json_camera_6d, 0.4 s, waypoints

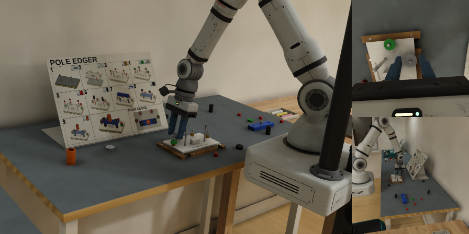R -1 56 1586, -21 95 22, -63 -30 72, 37. Base. Camera 614, 8 -94 -33
{"arm": {"position": [-0.001, 0.056, 1.586], "rotation": [-0.749, -0.017, -0.663, -0.628, -0.304, 0.717], "gripper": 0.037}, "base": [0.000, 0.000, 0.000]}

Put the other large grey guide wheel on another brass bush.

{"arm": {"position": [-0.009, 0.039, 1.576], "rotation": [-0.750, -0.009, -0.661, -0.628, -0.305, 0.716], "gripper": 0.042}, "base": [0.000, 0.000, 0.000]}
